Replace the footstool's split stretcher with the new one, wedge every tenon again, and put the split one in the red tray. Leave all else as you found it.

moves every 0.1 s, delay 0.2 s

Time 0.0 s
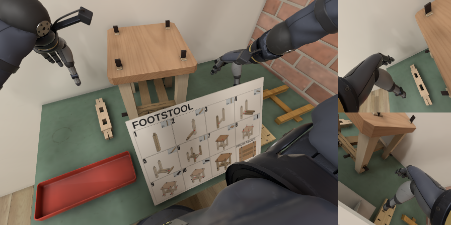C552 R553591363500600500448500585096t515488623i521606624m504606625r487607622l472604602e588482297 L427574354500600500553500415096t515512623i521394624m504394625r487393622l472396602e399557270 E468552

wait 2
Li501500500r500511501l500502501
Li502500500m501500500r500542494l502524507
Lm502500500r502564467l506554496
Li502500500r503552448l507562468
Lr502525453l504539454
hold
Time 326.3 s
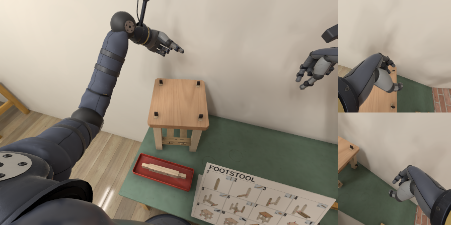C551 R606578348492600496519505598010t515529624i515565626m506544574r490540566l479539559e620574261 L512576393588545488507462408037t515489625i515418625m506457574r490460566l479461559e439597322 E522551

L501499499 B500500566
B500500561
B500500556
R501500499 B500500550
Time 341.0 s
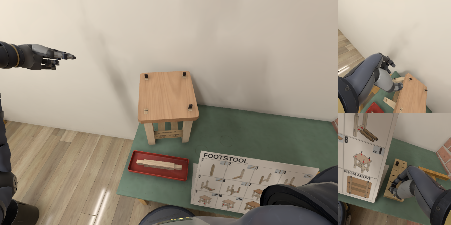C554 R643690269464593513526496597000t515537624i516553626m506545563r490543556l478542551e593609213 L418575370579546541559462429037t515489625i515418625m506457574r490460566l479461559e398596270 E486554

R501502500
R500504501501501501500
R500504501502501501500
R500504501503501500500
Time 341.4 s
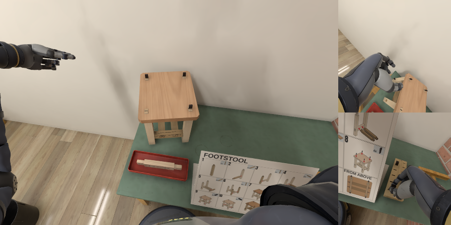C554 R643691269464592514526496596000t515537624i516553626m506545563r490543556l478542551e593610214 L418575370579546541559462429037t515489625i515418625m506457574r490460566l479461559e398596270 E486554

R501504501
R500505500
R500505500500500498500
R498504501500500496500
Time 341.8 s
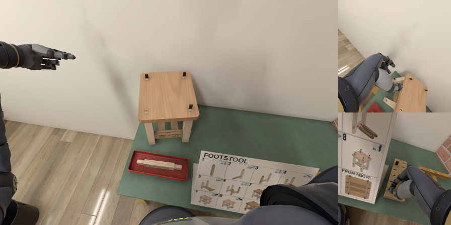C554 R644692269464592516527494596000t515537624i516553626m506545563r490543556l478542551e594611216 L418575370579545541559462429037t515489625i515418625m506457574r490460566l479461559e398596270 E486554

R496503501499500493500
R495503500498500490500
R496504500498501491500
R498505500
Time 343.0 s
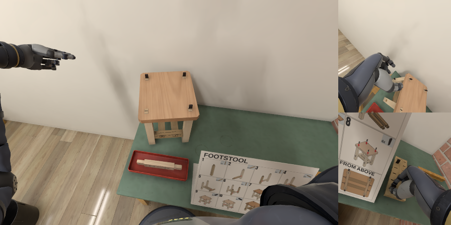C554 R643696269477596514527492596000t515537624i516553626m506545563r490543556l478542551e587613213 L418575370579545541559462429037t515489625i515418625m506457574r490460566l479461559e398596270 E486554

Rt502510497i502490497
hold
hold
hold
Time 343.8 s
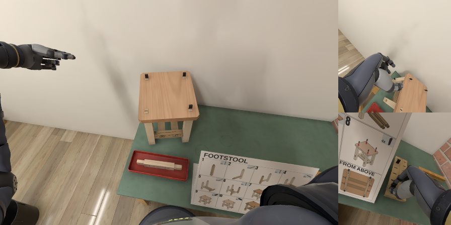C554 R642696270477596514527492596000t515536624i517552626m506545563r490543556l478542551e587613213 L418575370579546541559462429037t515489625i515418625m506457574r490460566l479461559e398596270 E486554

Rt501498500i500505501
Rt500497499i499506500
Rt500491500i498517500m500499505r500498504l500499504
Ri498515500m500498507l500499503
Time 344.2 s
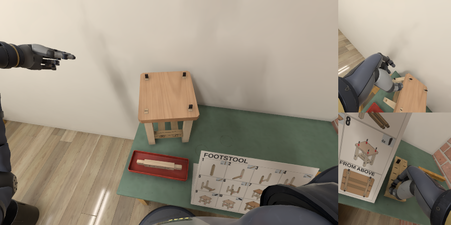C554 R642696270477596514527492596000t515534624i517553626m506545563r490543556l478542551e587613213 L418575370579546541559462429037t515489625i515418625m506457574r490460566l479461559e398596270 E486554

Rt500497500m500498508r500498507l501498506
Rt500502500i500501499m500498504r500500504l501500503
Rm500500502r500500504l500500503
Rt500501500m500500502l500500502
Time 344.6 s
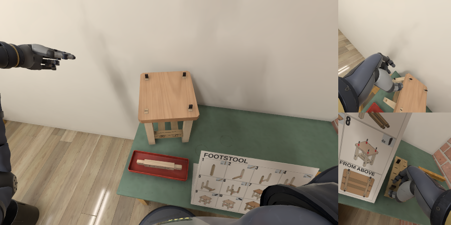C554 R642696270477596514527492596013t515527624i515567626m507543571r490541561l478540555e587613214 L418575370579546541559462429037t515489625i515418625m506457574r490460566l479461559e398596270 E486554

Rr500500502
Rm500501502r500500502
Rl501500501
Rr500499501
Rm500501501
Rr500499501l500499501
R501499500
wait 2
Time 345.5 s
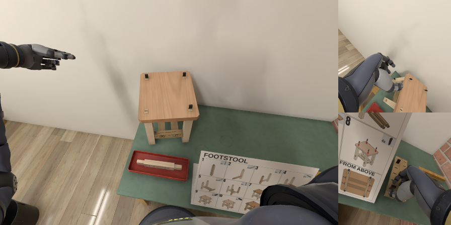C554 R642696270477596514527492596011t515529624i515565626m507544574r490540566l479540559e587613213 L418575370579546541559462429037t515489625i515418625m506457574r490460566l479461559e398596270 E486554

hold
R499487499
R500474500e498489481
R501469502
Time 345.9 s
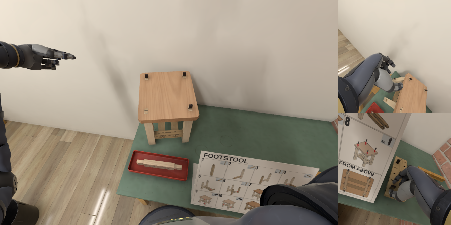C554 R643695270477596514527492596011t515529624i515565626m507544574r490540566l478539560e587613213 L418575370579546541559462429037t515489625i515418625m506457574r490460566l479461559e398596270 E486554

R503471508500499500500
R507475521500498501500
R512478534499497502500
R513478543499496502500
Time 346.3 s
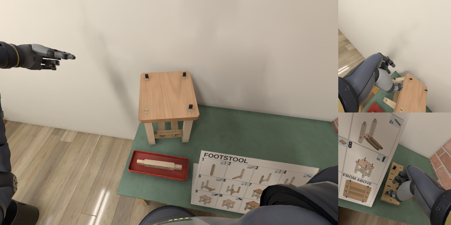C554 R644683272477596514526492596011t515529624i515565626m507544574r490540566l478539560e588608207 L418575370579545541559462429037t515489625i515418625m506457574r490460566l479461559e399596270 E486554

R511476546499495502500
R506473547499494502500
R500471546499494501500
R493471544499494500500
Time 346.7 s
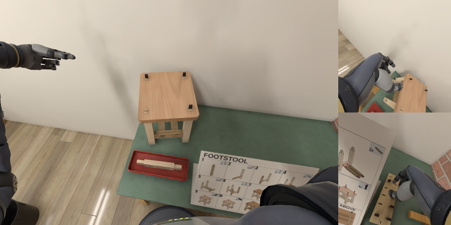C554 R648673290473596511520494598011t515528624i515565626m507544574r490540566l478539560e598606213 L418575370579546541559462429037t515489625i515418625m506457574r490460566l479461559e398596270 E486554

R487471543500494500500
R480471540500494500500
R473472537500494500500
R466473532501494500500
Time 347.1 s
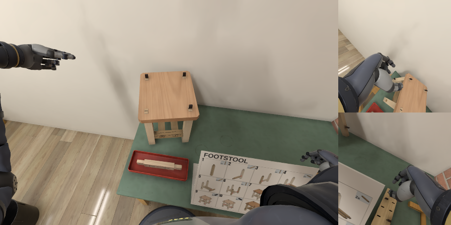C554 R645661309472596507511496599011t515529624i515565626m507544574r490540566l478539560e607603221 L418575370579546541559462429037t515489625i515418625m506457574r490460566l479461559e398596270 E486554

R462475529501495500500
R459477526500496500500
R457478524500496500500
R455480523501497501500
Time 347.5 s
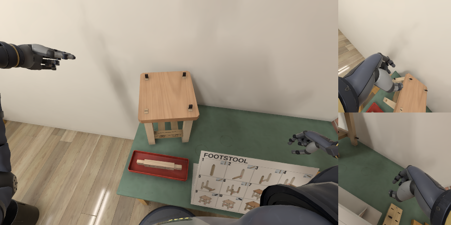C554 R630650322472596505503495600011t515529624i515565626m507544574r490540566l478539560e610602224 L418575370579546541559462429037t515489625i515418625m506457574r490460566l479461559e398596270 E486554

R454482522501498501500
R453483520500498501500
R452483519
R452484519499499502500
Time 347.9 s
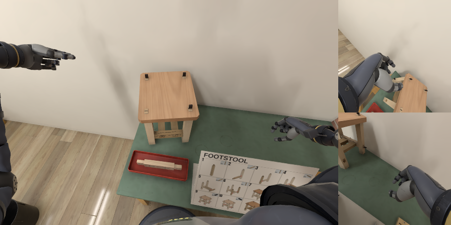C554 R610641332472596504499495600011t515528624i515565626m507544574r490540566l478539560e611603228 L418575370579546541559462429037t515489625i515418625m506457574r490460566l479461559e398596270 E486554

R452485518
R451485517
R451485517
R450486516500499501500
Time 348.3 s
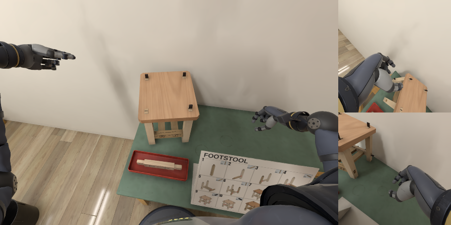C554 R590635340470595503498496600011t515529624i515565626m507544574r490540566l478539560e611606235 L418575370579546541559462429037t515489625i515418625m506457574r490460566l479461559e398596270 E486554

R450487515
R450487515
R449486514500500499500
R449487513
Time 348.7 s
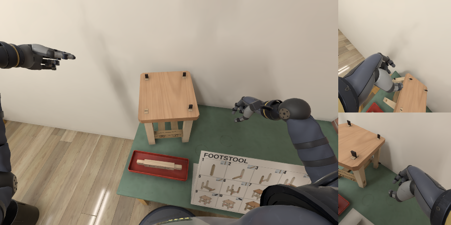C554 R568629347470595502497496600011t515528624i515565626m507544574r490540566l478539560e609610247 L418575370579546541559462429037t515489625i515418625m506457574r490460566l479461559e398596270 E486554

R449487513500499499500
R450488512501499499500
R453488511501499499500
R459490509501499499500
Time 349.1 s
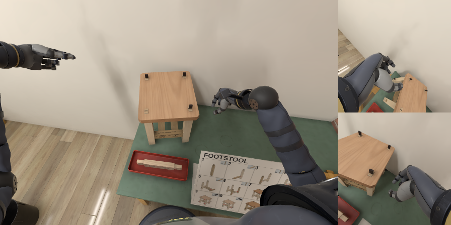C554 R547623353471596502496497600011t515529624i515565626m507544574r490540566l478539560e601614264 L418575370579546541559462429037t515489625i515418625m506457574r490460566l479461559e398596270 E486554

R466491507501499499500
R472493505501499499500
R478494504501499499500
R488497502
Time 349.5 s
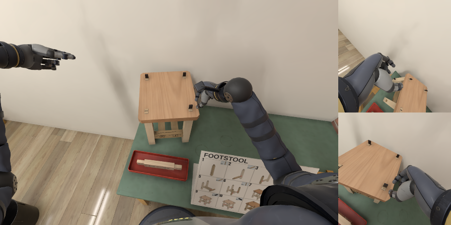C554 R530619356473596503495495600011t515529624i515565626m507544574r490540566l478539560e590617277 L418575370579546541559462429037t515489625i515418625m506457574r490460566l479461559e399596270 E486554

hold
R500500500
hold
R500501500
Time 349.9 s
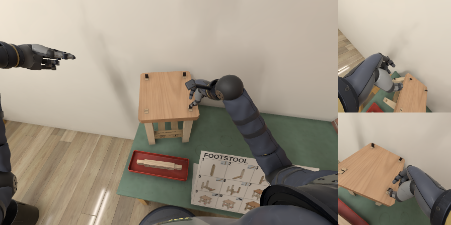C554 R526618357474596504494495600011t515529624i515565626m507544574r490540566l478539560e586617281 L418575370579545541559462429037t515489625i515418625m506457574r490460566l479461559e399596270 E486554

R500507500
R501513500
R501515499
R501514499500501500500
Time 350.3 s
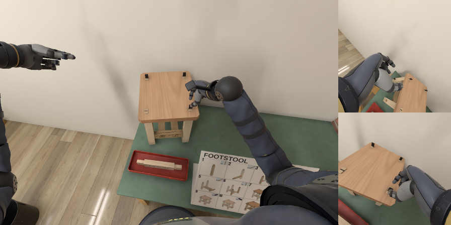C554 R526620357474596504494495600011t515529624i515565626m507544574r490540566l478539560e586617280 L418575370579545541559462429037t515489625i515418625m506457574r490460566l479461559e398596270 E486554

R501512500
R500510500
R500506500
hold
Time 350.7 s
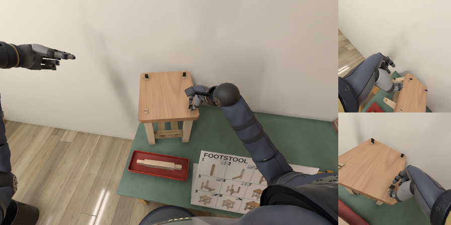C554 R526626357474596504495495600011t515529624i515565626m507544574r490540566l478539560e586619277 L418575370579546541559462429037t515489625i515418625m506457574r490460566l479461559e398596270 E486554

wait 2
Rt500504501i500494500
hold
Rt500505500i500493500
Rt500506500i501493500
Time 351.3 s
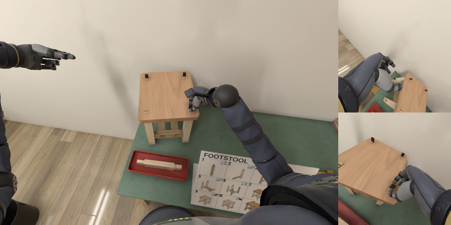C554 R526627357474596504495495600010t515529624i515564626m507544574r490540566l478539560e586619276 L418575370579546541559462429037t515489625i515418625m506457574r490460566l479461559e398596270 E486554

Rt500506500i501493500
Rt500505500i501493500
Rt500506499i500497499
Rt500503499i501497499
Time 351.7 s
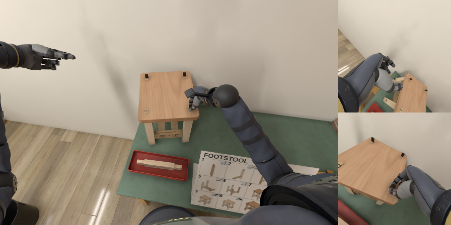C554 R526627357474596504495495600000t515536625i516556626m507544574r490540566l478539560e586619276 L418575370579546541559462429037t515489625i515418625m506457574r490460566l479461559e398596270 E486554

Rt500506498i501492498m500500499r500500499l501500499
Rt501511496i502488496m500500497r500500497l501501498
Rt501512496i502487496l501501497
Rm500500497r500500497
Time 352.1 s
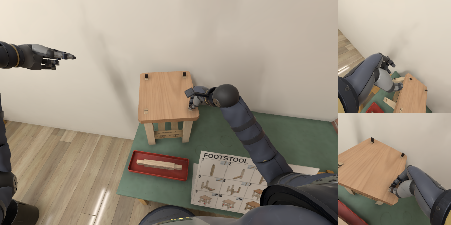C554 R526627357474596504495495600000t515537625i516554626m507544574r490540566l479539559e586619276 L418575370579546541559462429037t515489625i515418625m506457574r490460566l479461559e398596270 E486554

Rm500500497r500500497l501500498
Rm500500497r500500497l500500498
hold
R500499499m500500497r500500497l500500498
R500496499
R500492499m500500497r500501497l500501498
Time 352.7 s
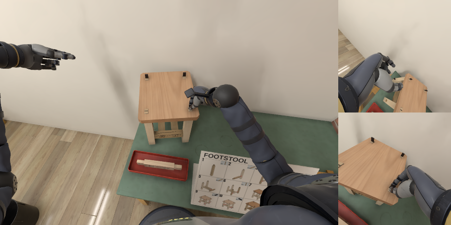C554 R526627357474596504495495600000t515538625i517554626m507544569r490540561l479540555e586619276 L418575370579546541559462429037t515489625i515418625m506457574r490460566l479461559e398596270 E486554

R500488499
R500486500m500500497r500501498l500501498
R500485500
R500488500
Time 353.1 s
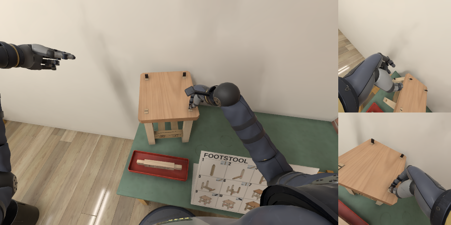C554 R526624357474596504495495600000t515538625i517553626m507544566r490540558l478541553e586618277 L418575370579546541559462429037t515489625i515418625m506457574r490460566l479461559e398596270 E486554

Rm500501499r500501499l500501499
hold
hold
R506492499499500501500r500502499
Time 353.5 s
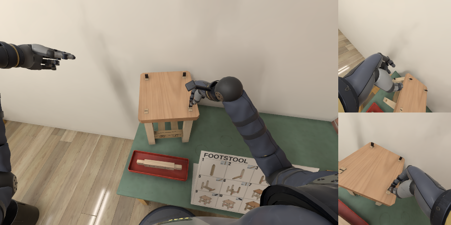C554 R526619357474596504495495600000t515538625i517553626m507544563r490541557l478541551e586617280 L418575370579545541559462429037t515489625i515418625m506457574r490460566l479461559e398596270 E486554

R514486498
R529490496498499502500
R542499493496499502500
R551505490496500502500
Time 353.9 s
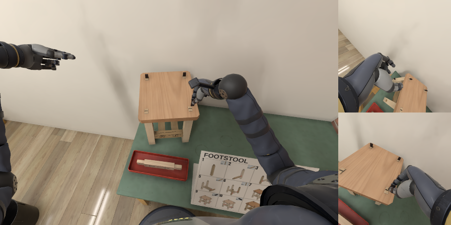C554 R529616357473596503495495600000t515538625i517553626m507545563r490543556l478542551e588617281 L418575370579545541559462429037t515489625i515418625m506457574r490460566l479461559e399596270 E486554

R554507489496501502500
R554508488496502501500
R552509487497502501500e521493467
R551511486497502500500e516494465
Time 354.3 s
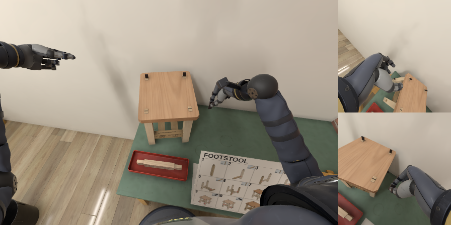C554 R548618353470595498495501600000t515538625i517553626m507545563r490543556l478542551e600613271 L418575370579545541559462429037t515489625i515418625m506457574r490460566l479461559e398596270 E486554

R552512486498502499500e513493466
R552513485498502499500e511493468
R551514483498502499500
R550514483498503499500
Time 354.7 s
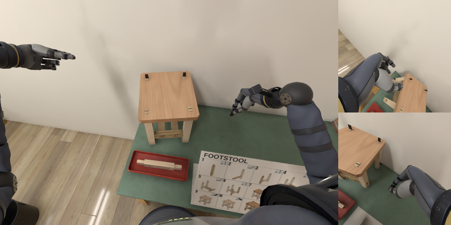C554 R571622347469595495498505600000t515538625i517553626m507545563r490543556l478542551e608610256 L418575370579545541559462429037t515489625i515418625m506457574r490460566l479461559e399596270 E486554

R550515483499503499500
R549516481499503499500
R548517480499503499500
R548519479499503499500
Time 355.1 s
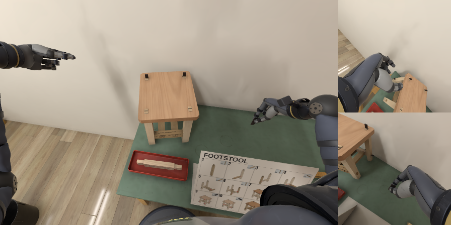C554 R593628340470595494502507600000t515538625i517553626m507545563r490543556l478542551e611607243 L418575370579545541559462429037t515489625i515418625m506457574r490460566l479461559e398596270 E486554

R547520479500502498500t502511496
R546520478500502498500
R545521476501503499500
R543523474501503499500
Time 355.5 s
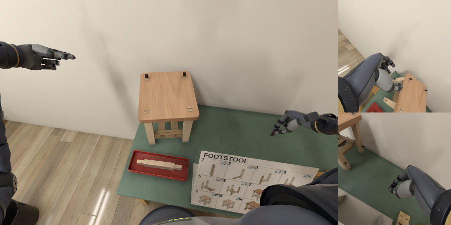C554 R613636331471596495506507600000t515538625i517553626m507545563r490543556l478542551e610606234 L418575370579545541559462429037t515489625i515418625m506457574r490460566l479461559e398596270 E486554

R540526472501502499500
R537528470502502500500
R535529468503503500500
R530531465503503500500
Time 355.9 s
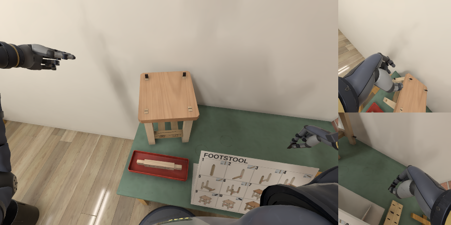C554 R632646320472596497510506599000t515537624i517553626m507545563r490543556l478542551e609605228 L418575370579545541559462429037t515489625i515418625m506457574r490460566l479461559e398596270 E486554

R525533464504502500500
R519535462504502501500
R513535460504503501500
R506535460503504500500
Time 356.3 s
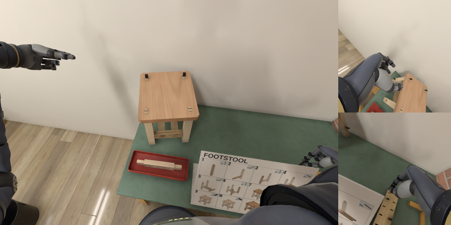C554 R645659306471596503513501599000t515537624i517553626m507545563r490543556l478542551e605606223 L418575370579546541559462429037t515489625i515418625m506457574r490460566l479461559e398596270 E486554

R500535461502504500500
R495530465502504501500
R492525470501504501500
R492520477500503500500
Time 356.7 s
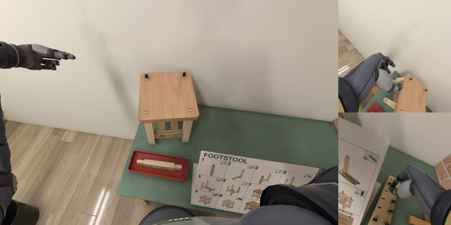C554 R648674289470595509518496598000t515537624i517553626m507545563r490543556l478542551e598609219 L418575370579546541559462429037t515489625i515418625m506457574r490460566l479461559e398596270 E486554

R493517482500503501500
R498518490500502504500
R502520496501501506500
R503513501501500505500
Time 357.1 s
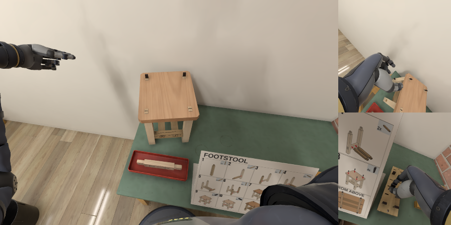C554 R645683279469594512524495597000t515537624i517553626m507545563r490543556l478542551e592612216 L418575370579545541559462429037t515489625i515418625m506457574r490460566l479461559e398596270 E486554

hold
R500500500
R499499499t503512496i501489496
hold
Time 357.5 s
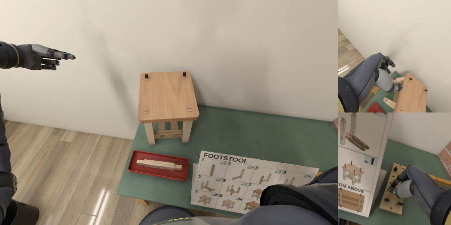C554 R645689278463592514525496597000t515537624i517553626m507545563r490543556l478542551e595612221 L417575370579546541559462429037t515489625i515418625m506457574r490460566l479461559e398596270 E486554

hold
R500501500500499500500
R500504500501499500500
R500505500502499499500
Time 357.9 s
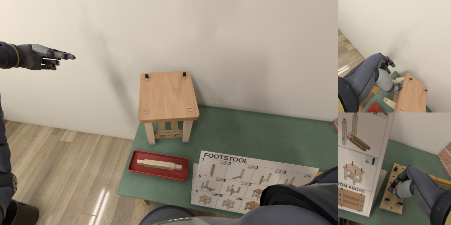C554 R645689278463592513525496597000t516538624i516553626m507545563r490543556l478542551e595612221 L418575370579545541559462429037t515489625i515418625m506457574r490460566l479461559e399596270 E486554

R500505500
R499504500500499499500
R498504500499499497500
R497504500499500493500
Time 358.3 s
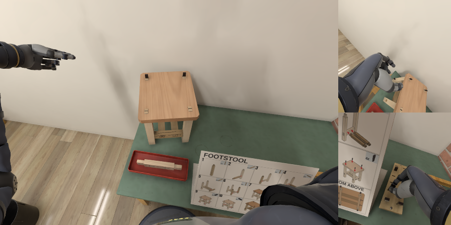C554 R645691278464592515523494597000t516538624i516553626m507545563r490543556l478542551e595613222 L418575370579546541559462429037t515489625i515418625m506457574r490460566l479461559e398596270 E486554

R495504500499500490500
R495504500499500491500
R497506500499500495500
R499506500t500511497
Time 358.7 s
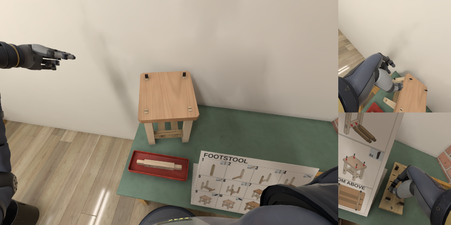C554 R644692278472595513522493597000t517538624i516553626m507545563r490543556l478542551e591614220 L418575370579546541559462429037t515489625i515418625m506457574r490460566l479461559e398596270 E486554

hold
hold
hold
hold
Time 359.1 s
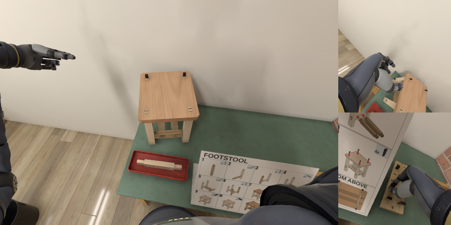C554 R644694278477596512522493597000t517538624i516553626m507545563r490543556l478542551e589615219 L418575370579546541559462429037t515489625i515418625m506457574r490460566l479461559e398596270 E486554

R500497500
R500493500
R500494500
R500497500
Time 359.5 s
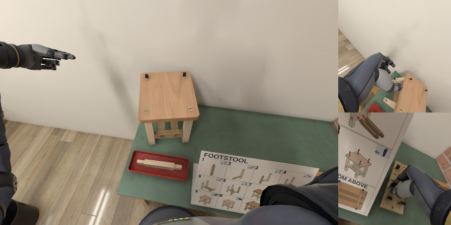C554 R644693278476596512522493597000t517538625i516553626m507545563r490543556l478542551e589615219 L418575370579545541559462429037t515489625i515418625m506457574r490460566l479461559e399596270 E486554

hold
hold
R501500500500500501500
R503502500501499505500t499511496i502489496
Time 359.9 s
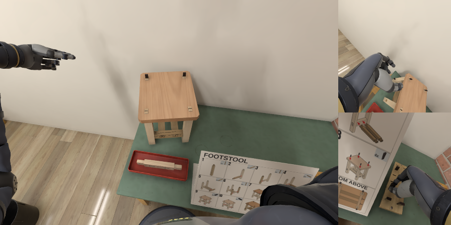C554 R644692278476596512522493597000t517538625i516553626m507545563r490543556l478542551e589614218 L418575370579545541559462429037t515489625i515418625m506457574r490460566l479461559e398596270 E486554

R505504500502498509500
R506504501502497511500
R506503501502497511500
R504503501502498508500
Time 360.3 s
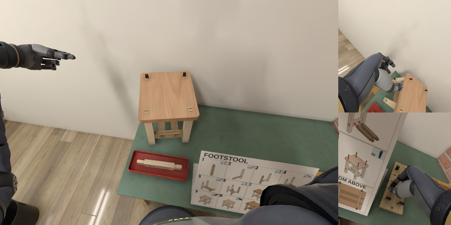C554 R645693278470594513521493598000t516538624i516553626m507545563r490543556l478542551e593614221 L418575370579545541559462429037t515489625i515418625m506457574r490460566l479461559e399596270 E486554

R502503500
R499504500499499499500
R498504500499499495500
R496505500498500491500
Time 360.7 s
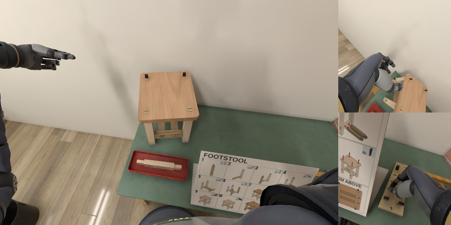C554 R646694278459590515519493598000t516539624i516553626m507545563r490543556l478542551e600612229 L418575370579546541559462429037t515489625i515418625m506457574r490460566l479461559e398596270 E486554

R496504500498500489500
R497505500499500493500
R499505500
hold
